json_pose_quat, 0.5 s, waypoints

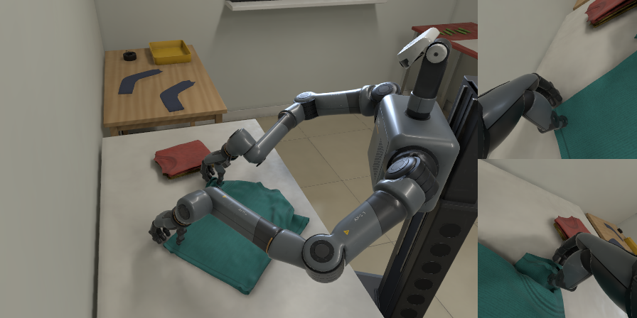R 655 -37 815, 0 -1 -100, 95 -32 0, 28, tips 17 25 124, 26 70 125, 6 69 125, -15 69 121. L 710 261 807, 1 0 -100, -94 33 -1, 32, tips 17 -23 124, 26 -71 125, 6 -71 125, -15 -71 121. Base. Camera 368 1000 1671, 15 -80 -58, -98 -20 2
{"right": {"position": [0.655, -0.037, 0.815], "rotation": [0.004, 0.813, 0.583, -0.004], "gripper": 0.028, "thumb": [0.017, 0.025, 0.124], "index": [0.026, 0.070, 0.125], "middle": [0.006, 0.069, 0.125], "ring": [-0.015, 0.069, 0.121]}, "left": {"position": [0.710, 0.261, 0.807], "rotation": [0.003, -0.579, 0.815, -0.003], "gripper": 0.032, "thumb": [0.017, -0.023, 0.124], "index": [0.026, -0.071, 0.125], "middle": [0.006, -0.071, 0.125], "ring": [-0.015, -0.071, 0.121]}, "base": [0.000, 0.000, 0.000]}

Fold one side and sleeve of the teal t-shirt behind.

{"right": {"gripper": 0.011, "thumb": [0.017, 0.033, 0.124], "index": [0.025, 0.060, 0.125], "middle": [0.006, 0.058, 0.125], "ring": [-0.014, 0.060, 0.121]}, "left": {"thumb": [0.017, -0.022, 0.124]}}
